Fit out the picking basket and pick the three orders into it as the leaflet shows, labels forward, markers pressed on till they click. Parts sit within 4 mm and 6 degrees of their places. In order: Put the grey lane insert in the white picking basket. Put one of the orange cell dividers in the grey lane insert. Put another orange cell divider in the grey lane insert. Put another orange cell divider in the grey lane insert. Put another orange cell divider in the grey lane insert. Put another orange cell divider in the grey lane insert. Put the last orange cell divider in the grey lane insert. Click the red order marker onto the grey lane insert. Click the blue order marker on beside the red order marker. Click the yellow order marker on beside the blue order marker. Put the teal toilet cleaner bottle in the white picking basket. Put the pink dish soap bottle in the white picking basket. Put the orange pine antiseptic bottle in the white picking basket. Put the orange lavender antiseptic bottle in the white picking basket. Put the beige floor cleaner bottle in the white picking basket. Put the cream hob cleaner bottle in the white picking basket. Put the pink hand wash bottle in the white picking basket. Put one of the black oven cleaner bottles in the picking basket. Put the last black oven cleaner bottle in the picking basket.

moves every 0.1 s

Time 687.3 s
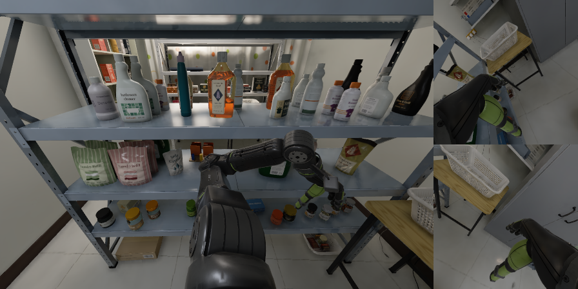C529 R632591233499600500600501504096t515488623i521606624m504606625r487607622l472604602e588555158 L578592322499600500400499497096t515512623i521394624m504394625r487393622l472396602e499584355 E589528

R499499499 L499499499
R499500497502502502500 L500504501499499501500
R500503495504505506500 L501512503497497503500
R500506492506507509500 L502520506495494504500
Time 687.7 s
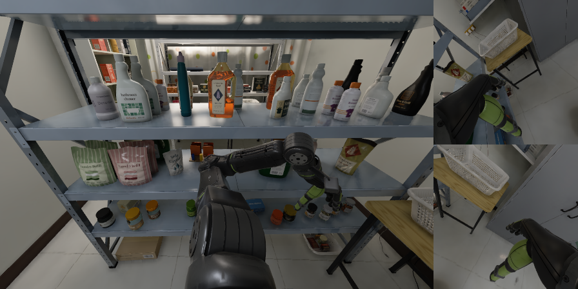C529 R632592232494600504600507499096t515488623i521606624m504606625r487607622l472604602e588555158 L578596323496600497400496494096t515512623i521394624m504394625r487393622l472396602e499585355 E589528

R500507490508509511500 L503526508494493506500
R500508489509510512500 L504529509493492507500
R501508488510510512500 L504530510492492507500
R500509489509510512500 L503531510492492506500
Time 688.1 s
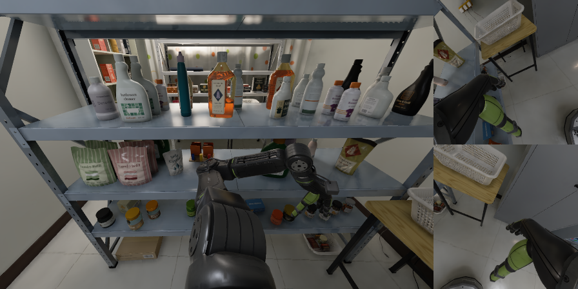C529 R632596228477595520596526486096t515488623i521606624m504606625r487607622l472604602e587560154 L580610327487598484403484483096t515512623i521394624m504394625r487393622l472396602e497588353 E589528

R500508489509510512500 L503531510493491506500
R500508489509510513500 L503531510493491507500
R500509489509510513500 L504531510492492507500e500500500
R499510489509510512500 L504531510492492507500
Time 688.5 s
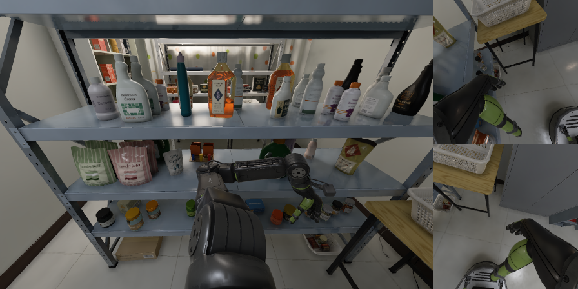C529 R631600225464586537586546477096t515488623i521606624m504606625r487607622l472604602e586565151 L582624331479593470408471474096t515512623i521394624m504394625r487393622l472396602e496590352 E589528

R499509488509510512500 L504532511493491507500
R499509489509510513500 L503532509493491506500
R499510489509510513500 L501534508494492506500
R499509489509510512500 L498536504496492507500
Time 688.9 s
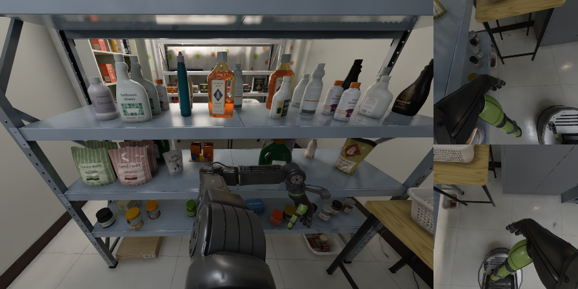C529 R631604221455571554571565473096t515488623i521606624m504606625r487607622l472604602e584570147 L582639335474587458416458466096t515512623i521394624m504394625r487393622l472396602e498592352 E589528

R499509489509511512500 L494536500498493507500
R499510489509510512500 L490535495500495507500
R499510489509510513500 L486534490503496507500
R498510489509510513500 L485532487505497506500
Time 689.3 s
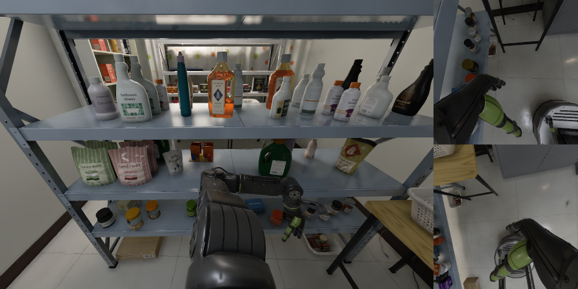C529 R631607217453554570552581473096t515488623i521606624m504606625r487607622l472604602e582576143 L578655332468584456424450459096t515512623i521394624m504394625r487393622l472396602e498596350 E589528

R498509490509510512500 L483530485506498505500
R498510490509510512500 L482529483506499505500
R498510489510510512500 L482530483506499506500
R498510489509510512500 L482529484506499506500
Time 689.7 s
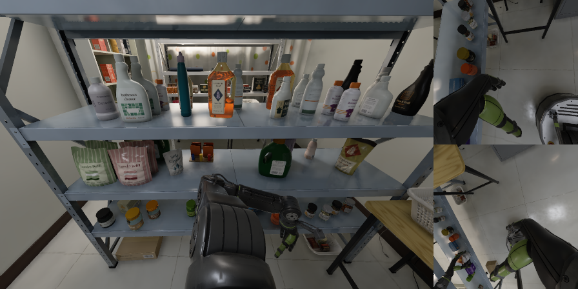C529 R631611213457534583532592479096t515488623i521606624m504606625r487607622l472604602e579582139 L570669326461584463429447453096t515512623i521394624m504394625r487393622l472396602e497600347 E589528

R498510490509510513500 L482529484506499505500
R497510490509510513500 L483530484506499505500
R497510490509510512500 L483530484507499506500
R497510490509510512500 L482530484507499506500
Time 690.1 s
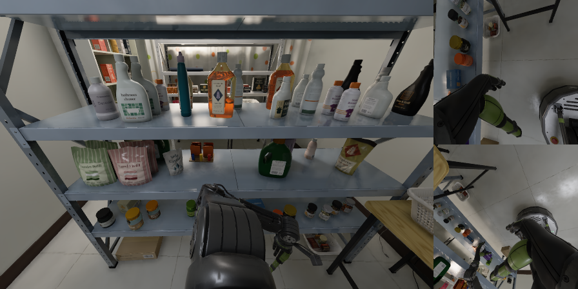C529 R630615210466514593510599488096t515488623i521606624m504606625r487607622l472604602e575588136 L562683319454584471435446447096t515512623i521394624m504394625r487393622l472396602e497608343 E589528

R497510490509510512500 L482530483506499505500
R497510491509510512500 L482530484506499505500
R497510491509510513500 L482530484506499506500
R497510491509510513500 L482529484505498504500
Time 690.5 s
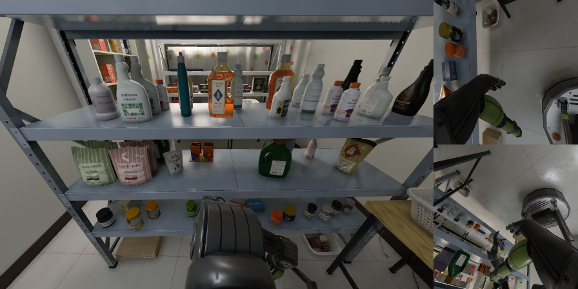C529 R630619206480496598490599502096t515488623i521606624m504606625r487607622l472604602e570594134 L554696313448582477440446441096t515512623i521394624m504394625r487393622l472396602e497616335 E589528

R496510491509510512500 L481529483505497503500
R496509491509510512500 L479529484504495501500
R496509492509511513500 L478528484502493498500
R497507494509511512500 L478525484500491496500
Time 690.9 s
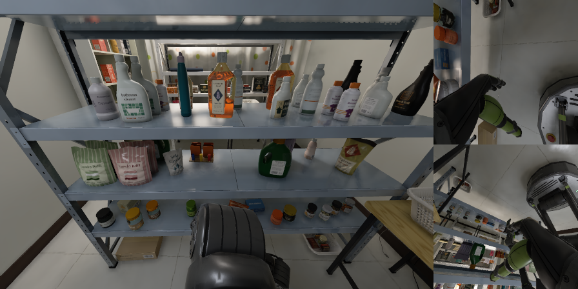C529 R630623203498480598472594519096t515488623i521606624m504606625r487607622l472604602e564601131 L545709306450583476446448434096t515512623i521394624m504394625r487393622l472396602e493622328 E589528

R497506497509510512500 L479522485498490494500
R497504500508511512500 L480520487498490492500
R497501503508511512500 L481519487498490492500
R498499506508512512500 L481518487497489491500
